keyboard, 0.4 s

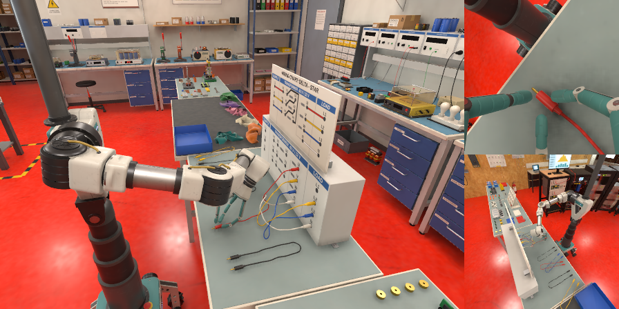R -59 789 849, -56 79 -25, 72 62 31, 27, tips 0 -20 200, 17 10 199, -18 10 200. Base. Camera 1619, -1 48 88, 100 1 0

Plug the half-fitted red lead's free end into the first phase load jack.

> a1 f12
